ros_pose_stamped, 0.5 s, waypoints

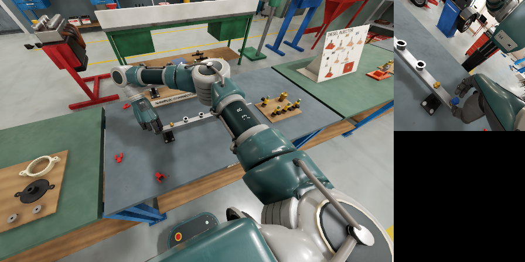R 523 3 99, 0 -1 -100, -97 -23 1, 25, tips 15 27 124, 24 67 125, 6 67 125, -10 40 66, -21 39 60. Base. Camera 123 -28 553, 55 -22 -80, -37 -93 0
pose: {position: {x: 0.5234, y: 0.0035, z: 0.0988}, orientation: {x: 0.785, y: -0.620, z: 0.001, w: 0.005}}
gripper: {position: 0.0254}
thumb: {thumb_x: 0.0148, thumb_y: 0.0267, thumb_z: 0.1240}
index: {index_x: 0.0238, index_y: 0.0672, index_z: 0.1251}
middle: {middle_x: 0.0063, middle_y: 0.0671, middle_z: 0.1248}
ring: {ring_x: -0.0101, ring_y: 0.0402, ring_z: 0.0658}
little: {little_x: -0.0215, little_y: 0.0387, little_z: 0.0597}
base: {forward: 0.0000, left: 0.0000, turn_left: 0.000}

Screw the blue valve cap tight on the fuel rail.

pose: {position: {x: 0.5246, y: 0.0026, z: 0.0982}, orientation: {x: 0.785, y: -0.620, z: 0.005, w: 0.007}}
gripper: {position: 0.0178}
thumb: {thumb_x: 0.0148, thumb_y: 0.0307, thumb_z: 0.1240}
index: {index_x: 0.0238, index_y: 0.0632, index_z: 0.1251}
middle: {middle_x: 0.0063, middle_y: 0.0631, middle_z: 0.1248}
ring: {ring_x: -0.0101, ring_y: 0.0403, ring_z: 0.0654}
little: {little_x: -0.0212, little_y: 0.0386, little_z: 0.0597}
base: {forward: -0.0006, left: -0.0007, turn_left: 0.000}
